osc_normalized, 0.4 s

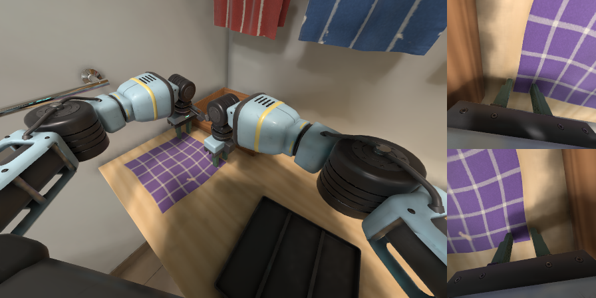R 580 107 15, 1 7 -100, 86 -51 -2, 38. L 695 292 14, 6 16 -99, -88 48 3, 38. Base. Head 12 45. Camera 215 17 445, 69 15 -71, 21 -98 0

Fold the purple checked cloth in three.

[0.003, 0.002, -0.024, 0.000, 0.000, 0.000, 0.32, 0.002, 0.002, -0.013, 0.000, 0.000, 0.000, 0.31, 0.000, 0.000, 0.000, 0.000, 0.000]
